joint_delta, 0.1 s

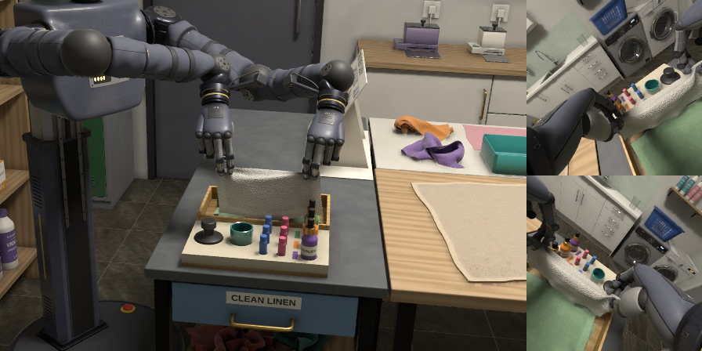R joints 101 11 -105 96 66 -103 136, 550 -40 150, 13 0 -99, 63 -77 8, 2, tips 11 41 123, 24 55 125, 6 61 125, -10 43 56, -22 42 51. L joints 70 9 -33 47 68 -79 -39, 703 60 152, -3 -13 -99, -48 87 -10, 2, tips 22 -41 123, 23 -60 125, 6 -56 124, -11 -43 56, -22 -42 51. Torso joints 705. Base. Camera 1453 -1061 689, -57 73 -38, 78 63 4

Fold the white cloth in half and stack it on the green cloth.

R499498498498499499500498t506516494i498492496m499489495r500500500l501499501 L497501501503501503498498t496485494i498512496m500505498r500500500l501500501 B500500500
